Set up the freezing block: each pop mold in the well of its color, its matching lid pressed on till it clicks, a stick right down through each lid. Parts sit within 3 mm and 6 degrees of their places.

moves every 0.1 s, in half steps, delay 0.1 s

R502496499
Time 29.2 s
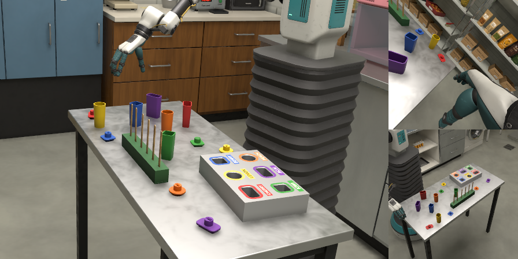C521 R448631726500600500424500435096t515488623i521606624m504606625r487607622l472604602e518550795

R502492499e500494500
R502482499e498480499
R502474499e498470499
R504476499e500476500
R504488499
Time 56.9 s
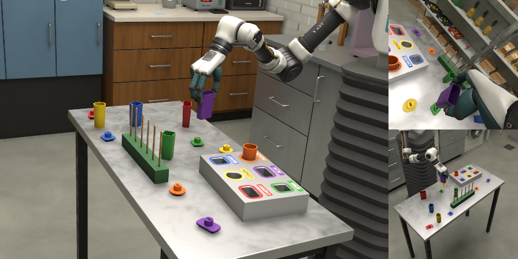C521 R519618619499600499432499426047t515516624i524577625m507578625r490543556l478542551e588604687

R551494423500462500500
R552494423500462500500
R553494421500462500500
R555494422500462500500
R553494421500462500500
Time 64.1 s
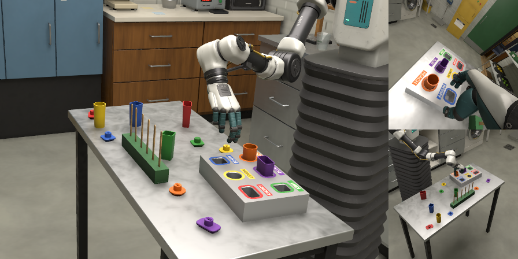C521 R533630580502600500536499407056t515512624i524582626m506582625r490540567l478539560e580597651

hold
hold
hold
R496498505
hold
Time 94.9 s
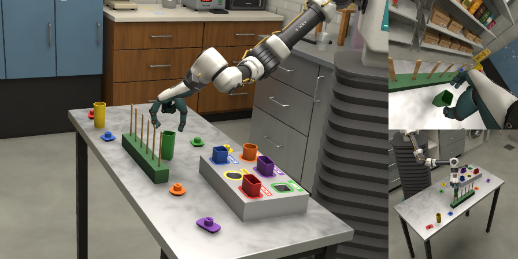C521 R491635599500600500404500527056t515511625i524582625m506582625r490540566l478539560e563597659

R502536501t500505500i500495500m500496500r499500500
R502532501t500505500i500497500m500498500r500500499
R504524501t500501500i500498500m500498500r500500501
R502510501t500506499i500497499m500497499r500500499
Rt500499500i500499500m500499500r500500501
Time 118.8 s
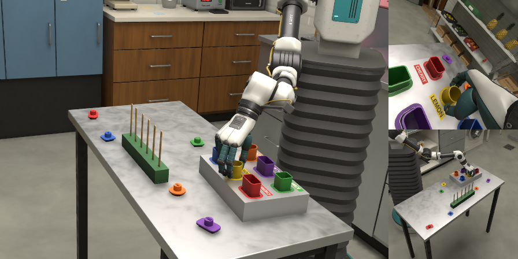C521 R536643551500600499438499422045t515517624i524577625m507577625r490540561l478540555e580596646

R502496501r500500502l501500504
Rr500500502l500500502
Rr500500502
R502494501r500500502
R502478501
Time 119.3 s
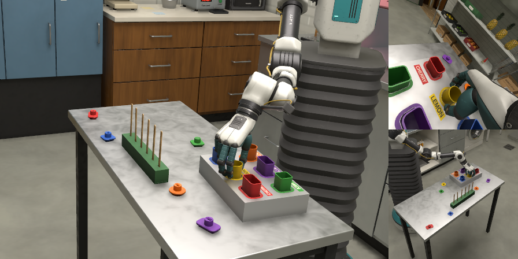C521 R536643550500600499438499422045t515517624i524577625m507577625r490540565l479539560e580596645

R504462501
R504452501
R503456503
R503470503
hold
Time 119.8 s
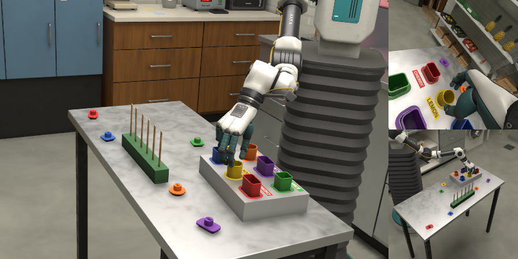C521 R536634550500600499438499422045t515517624i524577625m507577625r490540566l479539560e580595645

R502496501
R502496501
hold
Rt500499500i500501500m499499500
Rt500493502i498508502m499491497
Rt500483501i495519501m498475480
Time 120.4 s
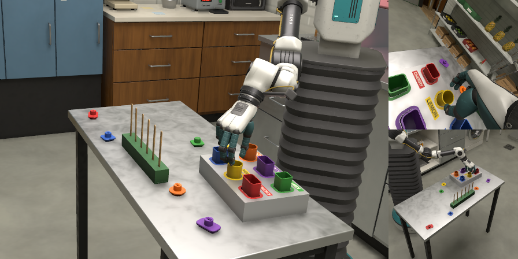C521 R536634550500600499438499422045t515516624i524578625m506576625r490540566l479539560e580595645

Rt500476499i495524499m500469460
Rt500479497i494518496m501481462
Rm501494474
hold
Ri499502500m500499494
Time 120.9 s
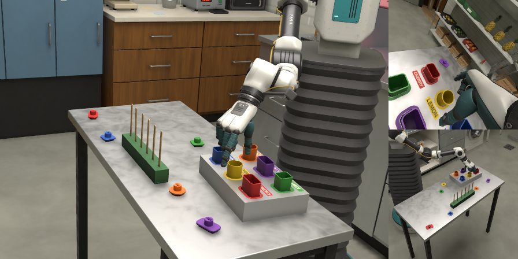C521 R536634550500600499438499422069t515490623i516604624m506544580r490540566l479539560e580595645

hold
hold
R503482511500498500500t500517502i499488502
R503468526500496500500
R500466558498494501500t500514501i500487501
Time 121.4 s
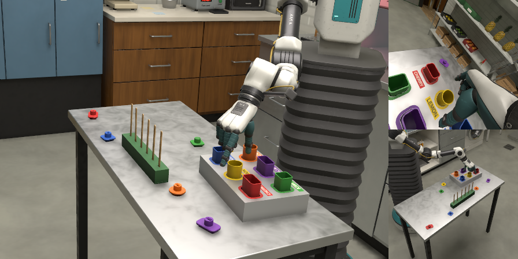C521 R536632552500600499439499421059t515497624i515598625m506543574r490540566l479539560e580597646

R500478589498490501500t500510500i500488500
R501494608499488502500t500512500i500489500
R502500611500488500500t500512500i500489500
R502506611500490500500t500510500i500489500
R501506608500490500500t500500499i500498500
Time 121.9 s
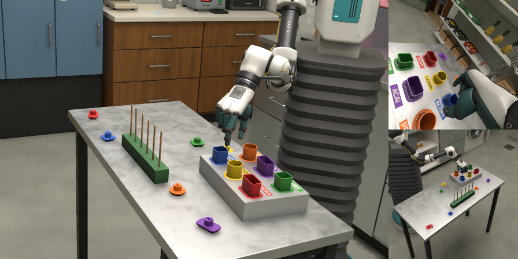C521 R536629575499600497446497416030t515516625i515580626m506543574r490540566l479539560e579612668

R501510608500488500500t501507499i501492499m500500498r500500499l500501498
R502514611500488500500t500499500i500497500m500501500r500500501l501500500
R502522611500490500500t500506499i500491499m500500499r500500499l500500499
R502530604499490502500t500499500i499500500m500500501r500500501l500500501
R502548590499488502500t500506499i500494499m501500500r500500499l500501500
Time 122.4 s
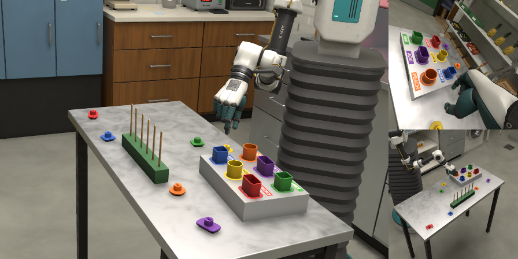C521 R536634603499600496454496411020t515522624i515571625m506543573r490540565l479539559e572619698

R502562573500490500500t500499500i500502500m500500501r500500501l500500501
R502560544500492500500
R501546519t500497501
R501526502500498500500
R502512499
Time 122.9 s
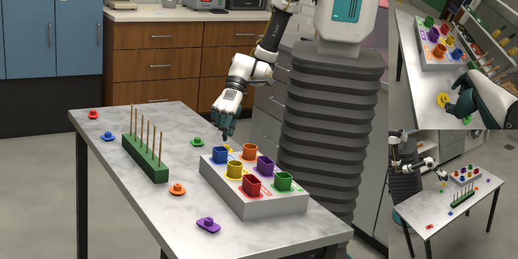C521 R536646616498600495460495408022t515521624i515572625m506543574r490540566l478539560e570618715

hold
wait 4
R501498498
hold
hold
hold
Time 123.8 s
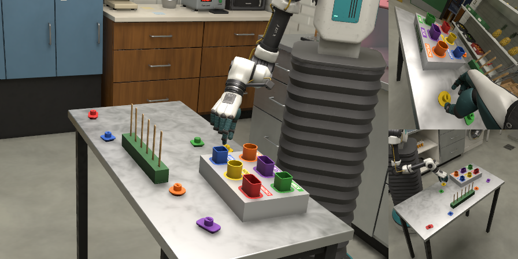C521 R536648616498600496460495408022t515520625i515573625m506543574r490540566l478539560e570618715

R501510498502498501500t500505499i500499500
R501522498t500509498i500494499m500500498r500500498l501500498
R501528498t500502500i500501500m500501500r500500499l501500500
R501524498t500503500i500497500m500501500l500500499
R502514499t500498501i500499501m500500501r500500501l500500501
Rt500502500i500497500
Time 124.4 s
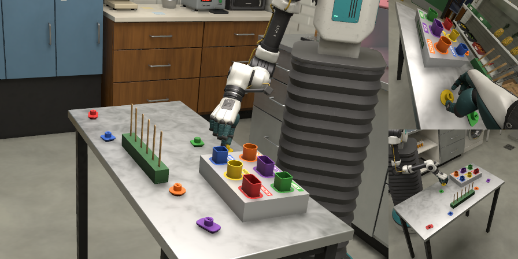C521 R536654616498600496461496408016t515526624i515570625m506544573r490540565l479539559e571618715

Rt500499500i500501500m500500501
Rt500504500i500496500
hold
hold
Rt500503500i500495500
Rt500503500
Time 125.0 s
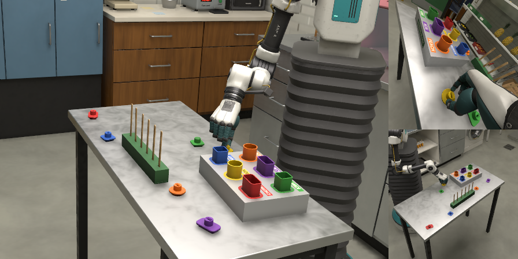C521 R536654616498600496461496408010t515530624i516566625m506544574r490540566l479539560e571619715

Rt500503500i500495500
Rt500501499i500497499
Rt500505498i500494498m500500498r500500499l500500499
Rt500510497i501490497m500500497r500500497l500500497
Rt501511497m500500497l501500497
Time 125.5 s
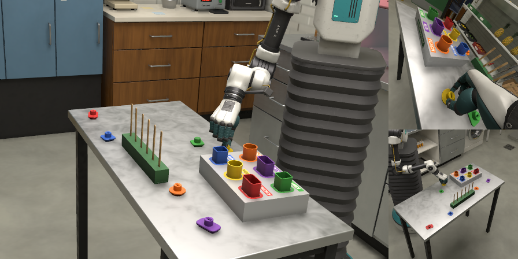C521 R536654616498600496461496408007t515531624i515562625m506544573r490540565l479539559e571619715

Rt501511497i502490497m500500497r500500497
Rm500500497r500500497l501501498
Rm500500497r500500497l500500498
Rm500500497r500500497l500500498
Rm500500497r500500497l500500498
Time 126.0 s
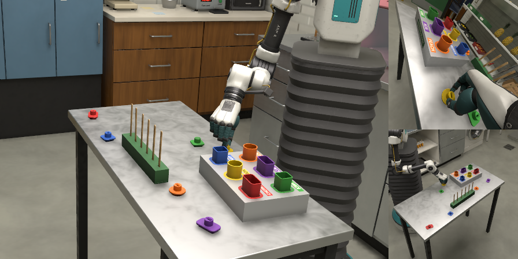C521 R536654616498600496461496408007t515531624i516562625m506544568r490540561l479539555e571619715

hold
R501488498m500500497r500501498l500501498
R501472496500498500500
R502448486500496500500
R503428468500494500500m500501498r499501499l500501499
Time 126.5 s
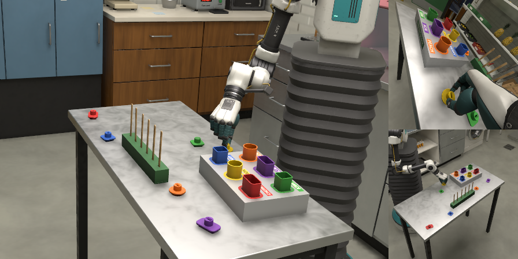C521 R536652616498600496461496408007t515531624i516562625m506544564r491541558l479540552e570618715

R502420447499494502500
R504426426502494501500
R504438412502492501500i501490497r500501499
R504450404500492500500
R504460402500492500500
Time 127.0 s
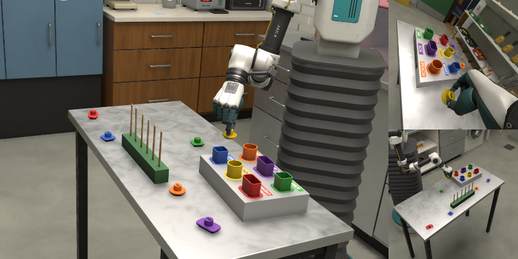C521 R536634599498600497468496406007t515531624i516562625m506545563r490542556l478541551e570617689

R504466402500492500500
R503470399499492502500
R503472399498494501500
R505474400498494501500
R506474398498492501500
